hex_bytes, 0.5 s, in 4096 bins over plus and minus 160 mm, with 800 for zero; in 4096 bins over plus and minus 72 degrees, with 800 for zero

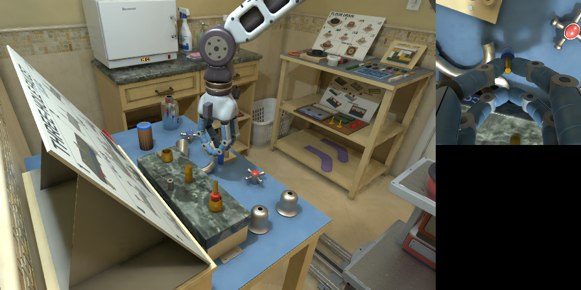R 8 370 592, 1 100 0, 83 0 -55, 3, tips 18 -9 147, 18 9 147, -18 6 146, -18 -6 146. Base. Camera 467, 1 52 85, 100 -3 0

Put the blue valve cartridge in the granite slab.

4ED58F4D8800800800FFF800800800800800800800800800800800800800800800
